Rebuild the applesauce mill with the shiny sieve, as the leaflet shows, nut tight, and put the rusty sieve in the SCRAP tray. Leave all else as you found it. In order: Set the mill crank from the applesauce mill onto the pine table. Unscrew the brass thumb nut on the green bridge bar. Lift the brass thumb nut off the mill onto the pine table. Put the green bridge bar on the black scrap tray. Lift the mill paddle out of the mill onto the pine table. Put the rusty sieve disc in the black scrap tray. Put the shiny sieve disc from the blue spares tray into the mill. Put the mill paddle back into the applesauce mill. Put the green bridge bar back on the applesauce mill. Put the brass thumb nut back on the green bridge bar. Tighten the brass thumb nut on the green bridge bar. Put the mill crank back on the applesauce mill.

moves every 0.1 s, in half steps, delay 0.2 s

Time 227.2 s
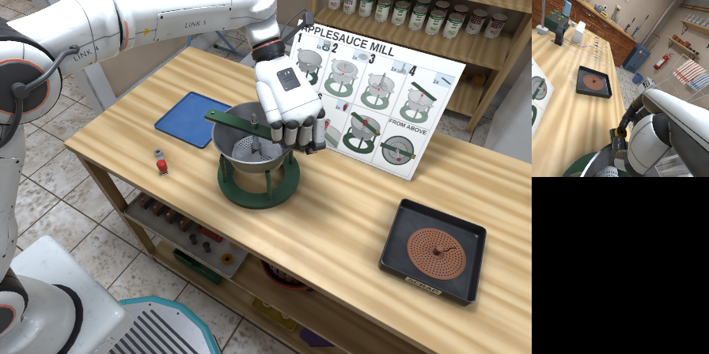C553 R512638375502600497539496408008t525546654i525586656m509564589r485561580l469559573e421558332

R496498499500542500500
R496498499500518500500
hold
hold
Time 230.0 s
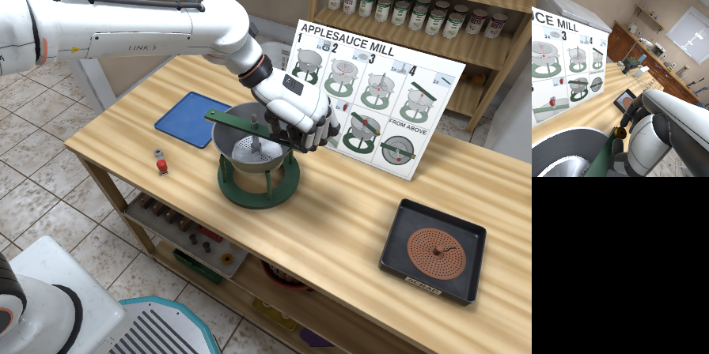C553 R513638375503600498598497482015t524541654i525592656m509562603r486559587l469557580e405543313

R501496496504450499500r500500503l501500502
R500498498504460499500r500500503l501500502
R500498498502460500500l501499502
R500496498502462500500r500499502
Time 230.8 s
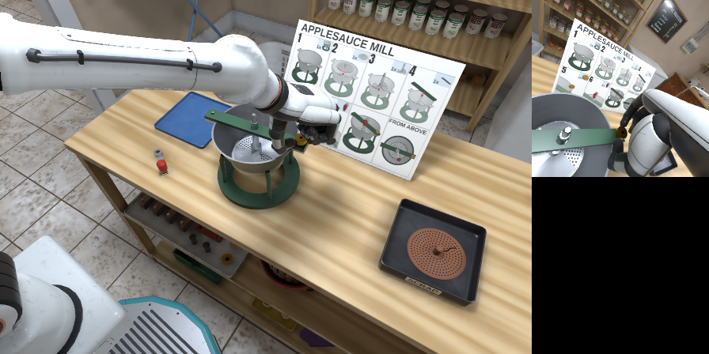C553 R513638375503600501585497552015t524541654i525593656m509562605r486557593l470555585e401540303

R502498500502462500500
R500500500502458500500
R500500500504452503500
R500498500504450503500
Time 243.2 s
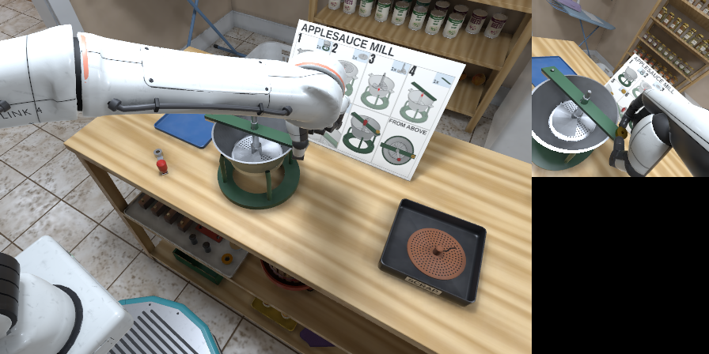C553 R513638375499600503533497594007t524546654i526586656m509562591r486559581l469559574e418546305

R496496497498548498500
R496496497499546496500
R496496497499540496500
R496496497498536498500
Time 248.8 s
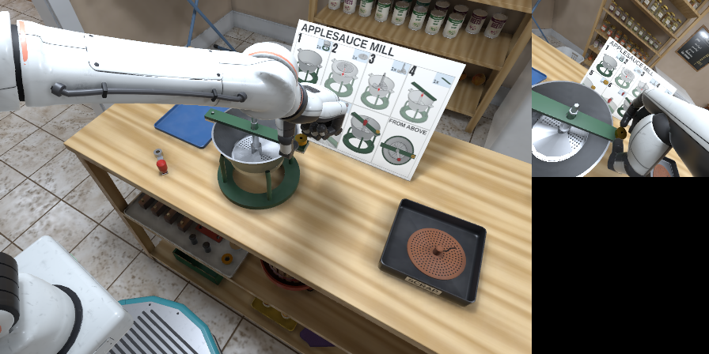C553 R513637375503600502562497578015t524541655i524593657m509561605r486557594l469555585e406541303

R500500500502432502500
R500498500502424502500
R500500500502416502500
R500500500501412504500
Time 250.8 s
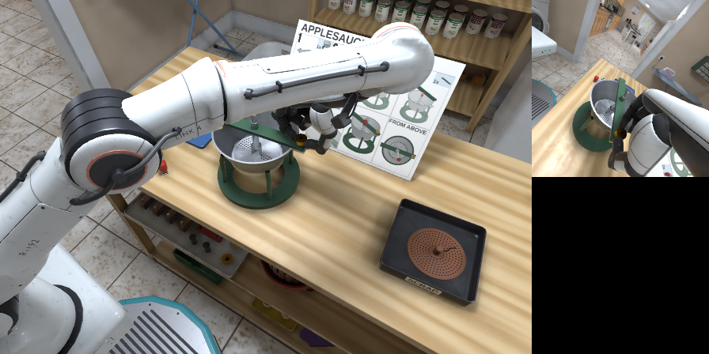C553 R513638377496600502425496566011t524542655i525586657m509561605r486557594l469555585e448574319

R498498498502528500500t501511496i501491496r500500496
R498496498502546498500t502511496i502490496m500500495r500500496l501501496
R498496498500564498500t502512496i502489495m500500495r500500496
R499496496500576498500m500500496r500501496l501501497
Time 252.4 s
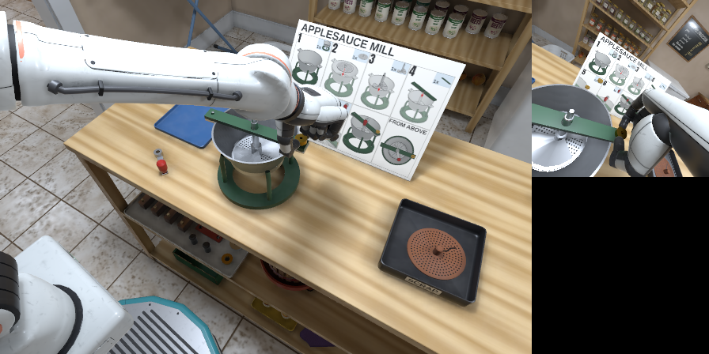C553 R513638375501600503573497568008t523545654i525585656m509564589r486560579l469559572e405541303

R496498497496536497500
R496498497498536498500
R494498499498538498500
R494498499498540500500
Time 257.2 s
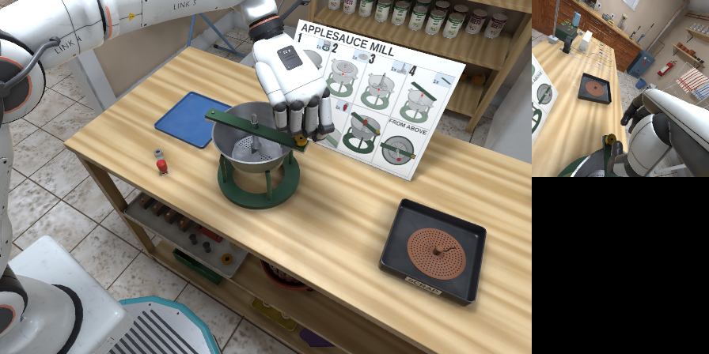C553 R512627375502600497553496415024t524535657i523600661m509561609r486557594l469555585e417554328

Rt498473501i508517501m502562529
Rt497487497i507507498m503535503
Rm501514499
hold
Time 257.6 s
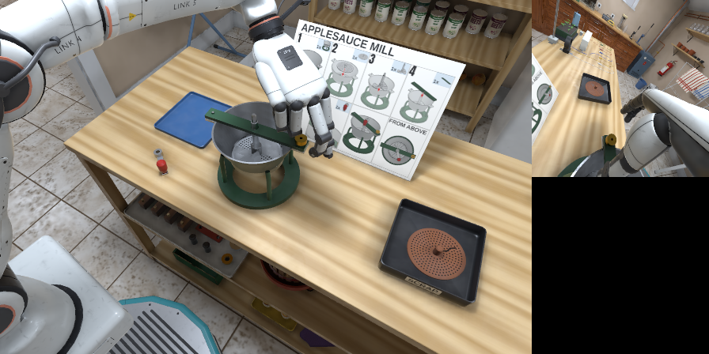C553 R512627375502600497553496415122t524492677i528645678m507627678r486557594l469555585e417554328

hold
hold
R492476499500498500500t500509501i500493501m500497500
R482454501500496500500t500514501i500487501m500491500
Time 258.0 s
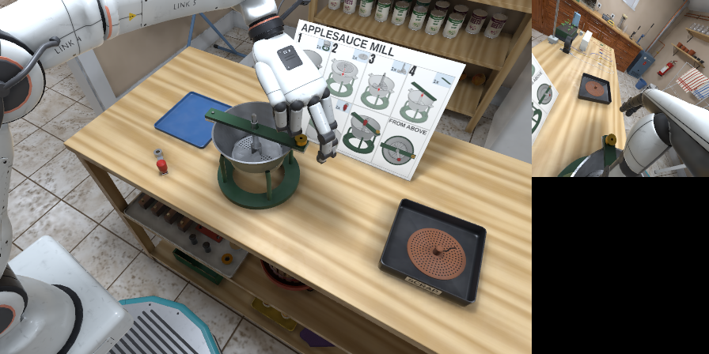C553 R512627375502600497553496415136t521484675i533648677m509649678r486557594l469555585e417554328

R457438505500486500500t500516501i500485501m500488500
R434440508500478500500t500514500i500487500m500488500
R411448510500472500500t500514500i500488500m500488500
R403466511500468500500t500514500i500488500m500488500
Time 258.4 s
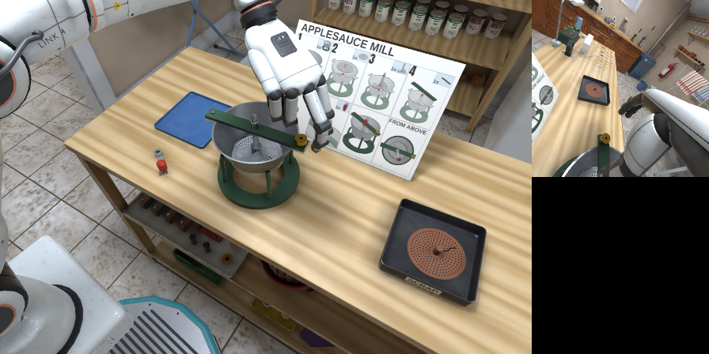C553 R510620375503600497555496417123t522496676i533637678m509643678r486557594l469555585e413550326

R399480513500466500500t500514500i500488500m500488500
R399488513500466500500t500512500i500488500m500488500
R397498512500466502500t500510500i500488500m500488500
R395506512500466502500t500508500i500488500m500488500
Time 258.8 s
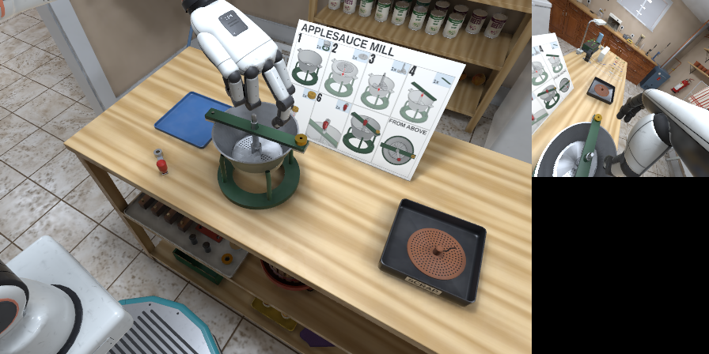C553 R488611378504600498575495434084t522516676i533619678m509625678r486557594l469555585e397541314

R399516513500468502500t500508500i500488500m500488500
R397524512500468502500t500508500i500490500m500488500
R401532511500468502500t500508500i500495500m500488500
R407542512500468502500t500502500i500498500m500498500
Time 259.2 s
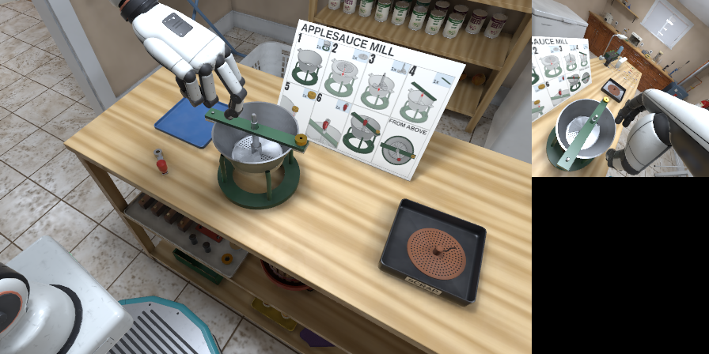C553 R465612381505600498589494456057t522528676i533603678m509609678r486557594l469555585e386538300

R411554510502470502500t501518496i499489498m500492497r500500497l501501497
R418564509501474504500t500501500i500499500m500498500r499500500l501500500
R430574509501478504500t500508498i500496499m500494499r500500499l501500499
R442584507500480502500t499493502i501505501m500501502r500500502l500500502
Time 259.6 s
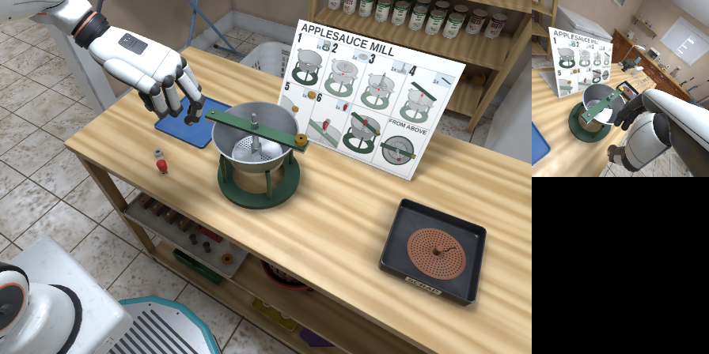C553 R444622384507600499597493478038t522537676i533595678m509599677r486557593l470556584e381537290

R457592505500484502500l500500501
R471596504502490502500
R486598502
R496596499
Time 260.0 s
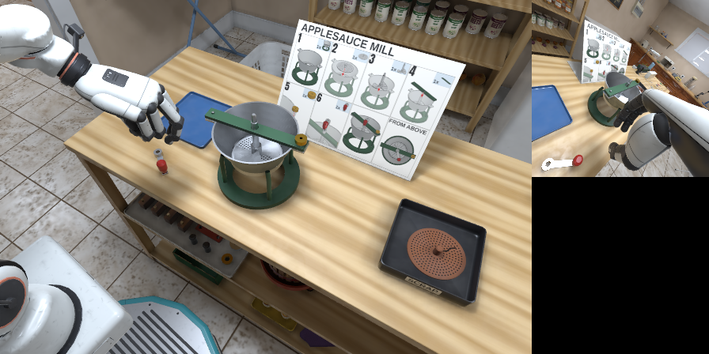C553 R431640386507600499600493494037t521538676i534596678m509596678r486557594l470556585e381537290

R502574498502500502500
R502550498
R502526498
hold
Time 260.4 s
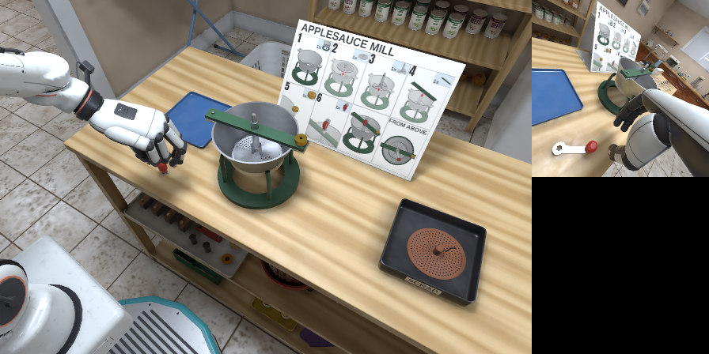C553 R429659386506600499600494496039t521536677i534596678m509597678r486557594l470555585e382537299

R502498498
hold
hold
hold
hold
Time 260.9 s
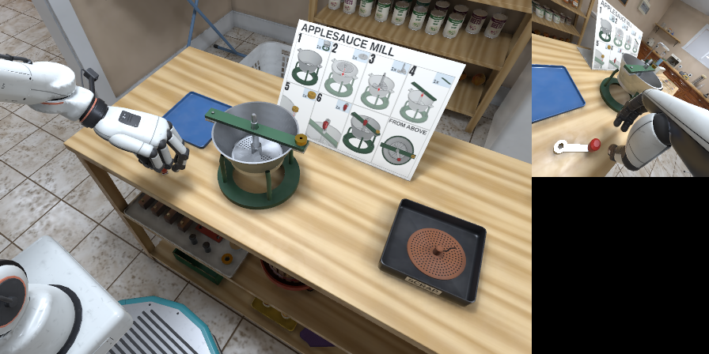C553 R429663386505600500600495496039t521536677i534596678m509597678r486557594l470555585e382538301

hold
R502500500
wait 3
R495498505500492500500
R490498513500482500500
R485498518500476500500
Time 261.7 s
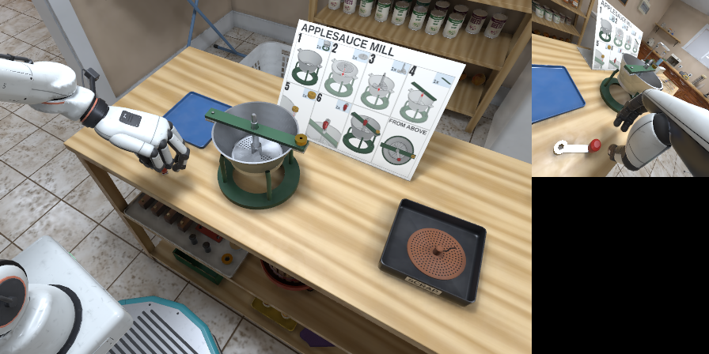C553 R429663387505600500600495495039t521536677i534596678m509597678r486557594l470555585e383538302

R485498520500472500500
R482498522500470500500
R482502522502472502500
R485522518502478502500
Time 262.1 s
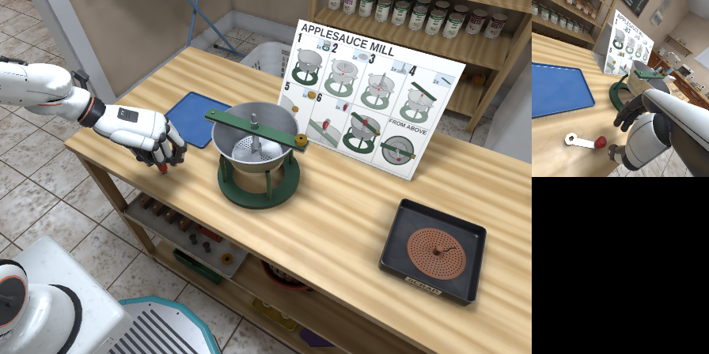C553 R426663391506600500599494512039t521536677i534596678m509597678r486557594l470555585e382537300

R490544511502484500500
R495552503502492500500
R498548500
R500528498
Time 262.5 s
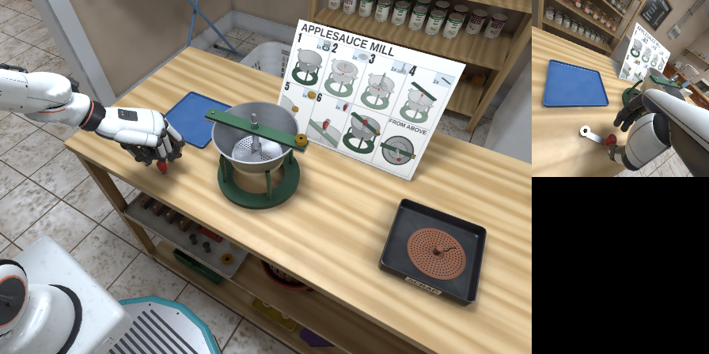C553 R423667395505600501595495530039t521536677i534597678m509597678r486557594l470555585e382538302

R501510496500500500500
hold
hold
Rt500503500i500497500m500497500
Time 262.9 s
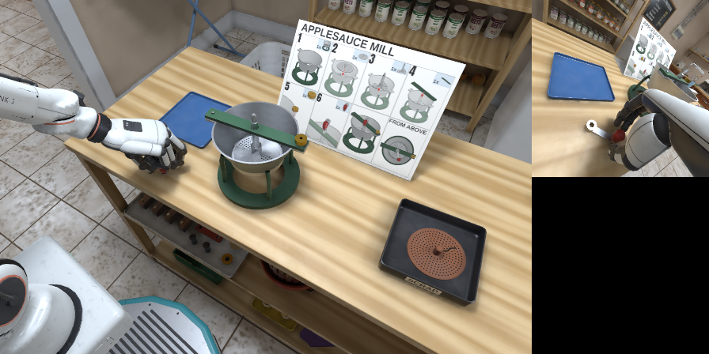C553 R423674395505600501595495531039t521536677i534597678m509597678r486557594l470555585e383538307

Rt500509500i500492500m500491500
Rt500512500i500488500m500487500
Rt500511500i500489500m500489500
Rt501505498i499497499m500497498r500500499l500500499
Rt502514495i499495497m500494496r500500496l501500496
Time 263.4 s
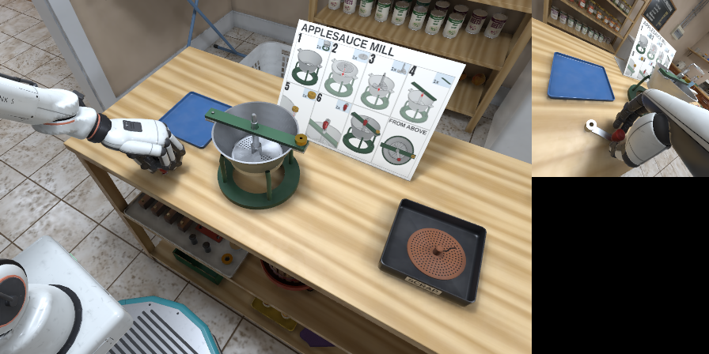C553 R423674395505600501595495531023t521544677i534589678m509588678r486557594l470555585e383538307

Rt502522492i498492496m500490494
Rt501516496i499493498m500492497r500500496l501501496
R502494500t501515496r500500496l501501496
R502474500r500500496
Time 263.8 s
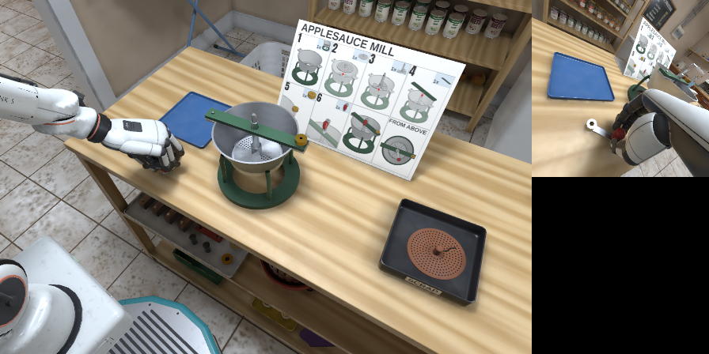C553 R423674395505600501595495531015t522549675i534585677m509585677r486557590l470556582e383538307

R502448498r500501496l500501497
R509420495r500501496l500501497
R517402493500502500500t501516495i498492497m499491496r499501496l500501497
R528394488500504500500t501518494i498490497m499490496r499501496l500501497
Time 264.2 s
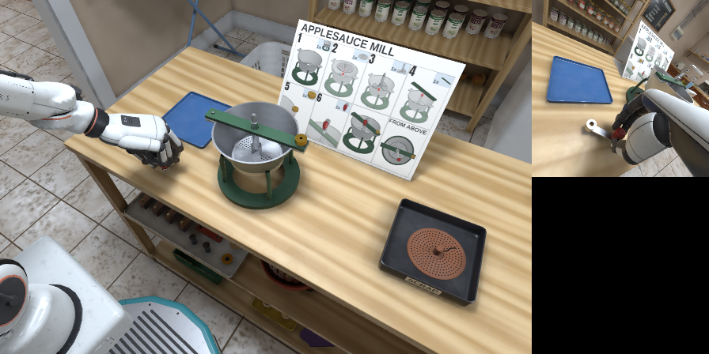C553 R423669395505600501595495531015t522549676i534585677m509586678r486557586l470557577e382538302

R541400484500506500500t502521492i498489496m499488495
R551406482500506500500t502522492r500502498l500501498
R562408479500508500500t502523492i498488496m500487495
R571416475498510500500r500502499l500501499
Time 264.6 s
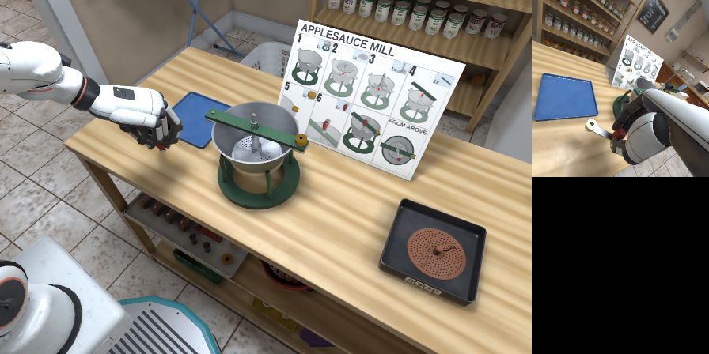C553 R429648393505600502596494528014t521549676i533585677m508585677r486558581l469558574e381537287

R579424472498512500500
R584434471498512500500
R588438469500512498500
R592444468500512498500
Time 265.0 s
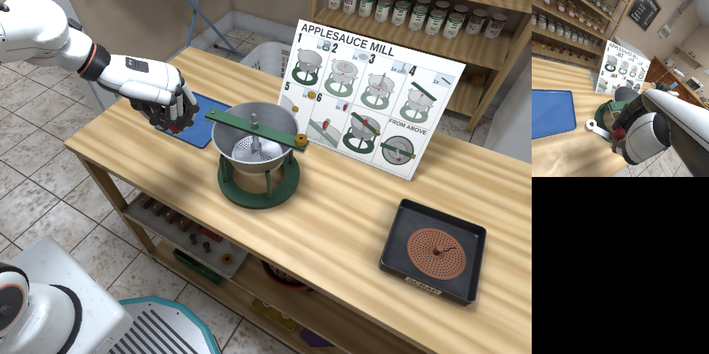C553 R443629388504600502598495522014t521549676i534585677m509585678r486560580l469560572e378538281

R594450466498512498500
R596458466498514498500
R601464465501514496500
R601474465501514496500
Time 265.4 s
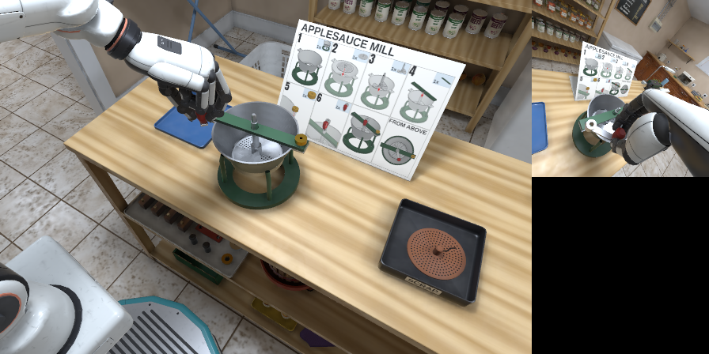C553 R463617381504600501599496513014t521549676i534585677m509585678r486560580l469560572e377537283

R594482466499514496500
R571498475498510498500
R547510481498506498500
R524510490501504496500
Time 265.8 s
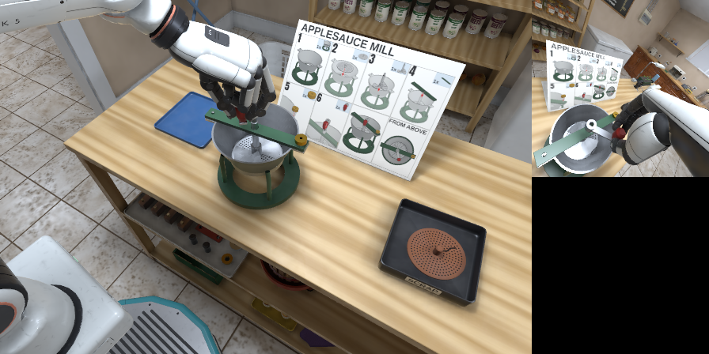C553 R484611374504600501600496503014t521549676i534585677m509585678r486560580l469560572e381537290

hold
hold
hold
hold
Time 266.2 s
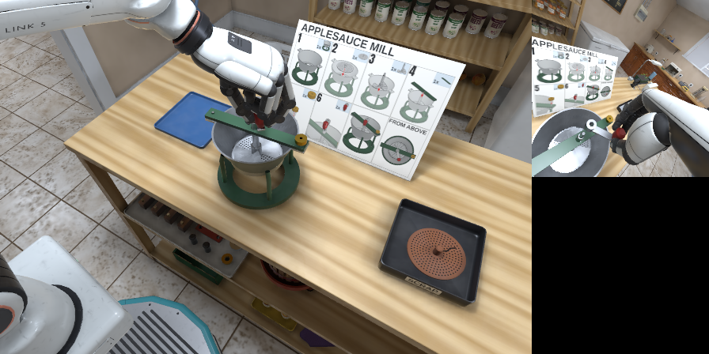C553 R491613371504600501600496500014t521549676i534585677m509585678r486560580l469560572e383537293

hold
hold
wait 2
R492506501498502502500
R486514502495504503500
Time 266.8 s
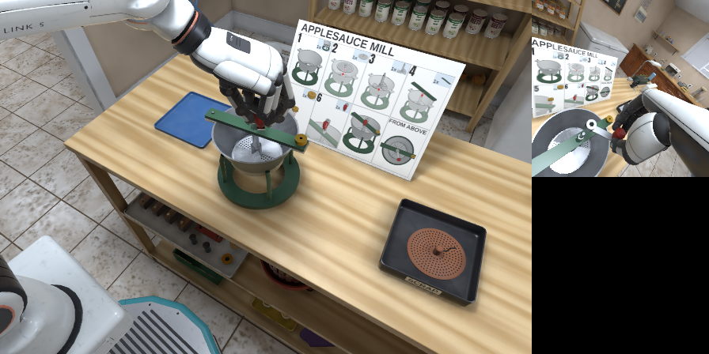C553 R491613372505600500600495500014t521549676i534585677m509585678r486560580l469560572e383537293

R488518502495502503500
R492518501497502504500
R496510499
hold
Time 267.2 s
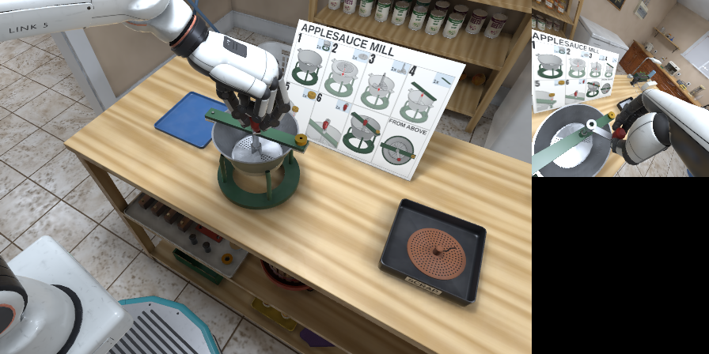C553 R488616372503600498600497498014t521549676i534585677m509585678r486560580l469560572e384537294

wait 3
R500500498
R498506498
R498510498
R500510500
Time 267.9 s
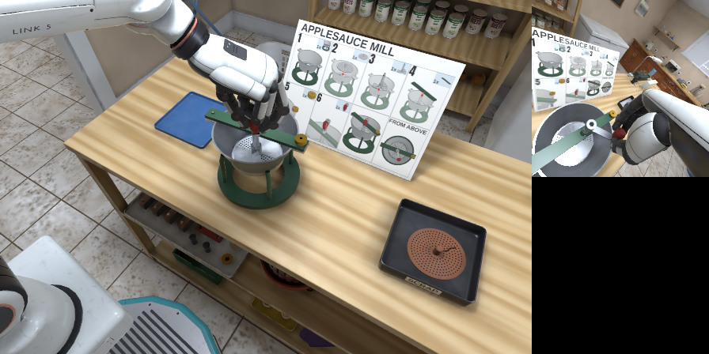C553 R488617372502600497600498498014t521549676i534585677m509585678r486560580l469560572e384537294

R500508500
R498508498
R498510498
R500510498
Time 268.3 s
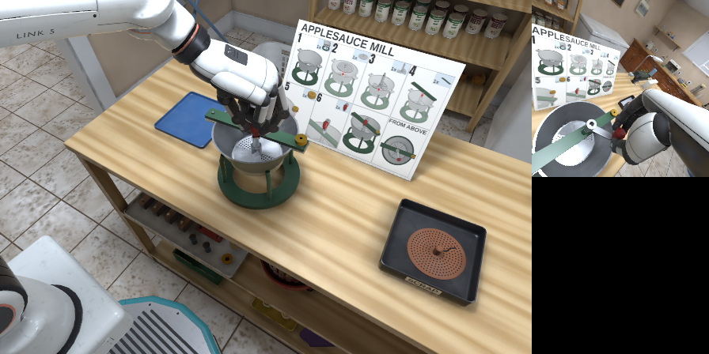C553 R488620372502600497600498498014t521549676i534585677m509585678r486560580l469560572e385537294

R500510498t501523492r499501499
R498508498
R498510498
R500510500
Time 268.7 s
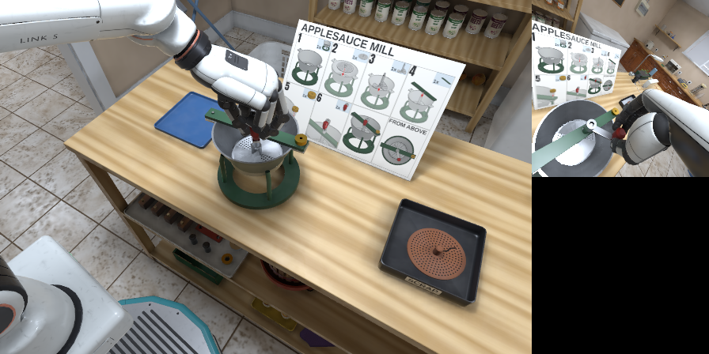C553 R488622372502600497600498498014t521549676i534585677m509585678r486561580l469560572e385537295

R500510500
R498508498
R498506498
R500498498
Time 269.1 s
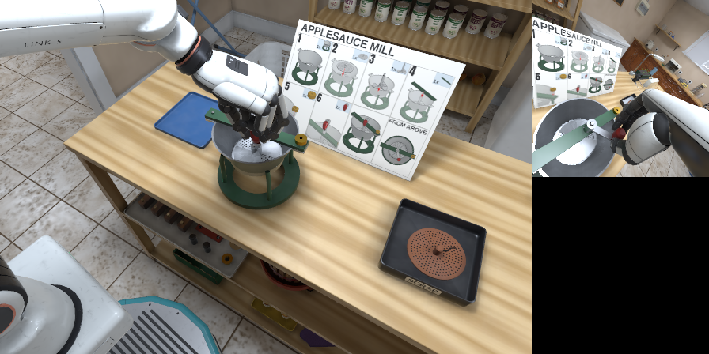C553 R488624372502600497600498498014t521549676i534585677m509585678r485561579l469560572e385537295

hold
hold
hold
hold
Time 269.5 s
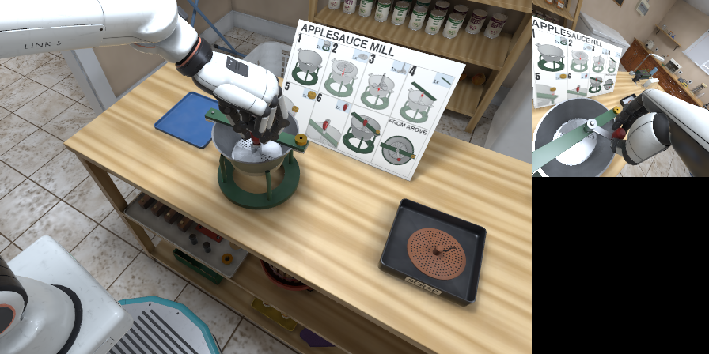C553 R488625372502600498600497498014t521549676i534584677m509585678r485561579l468560572e385537295

hold
R498498500t500521493i499490497m499488495
R498496500t500509498i499496499m500494498
Rt500499500i499500500m501500500
R500490498t500499500i499501500m500501500
R500472498t500499500i500502500m500502500
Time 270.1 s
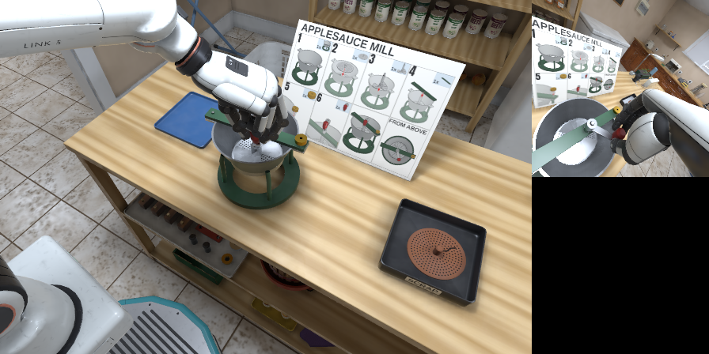C553 R488624372502600498600497498015t521549676i534585678m509585678r485561579l468560572e385537295

R498450498t500499500i500502500m500502500
R491438493t500497500i500503500m500504500
R480436483t500490500i500510500m500510500r500498506l501498505
R459438465t500485500i500515500m500515499r500498505l500498504
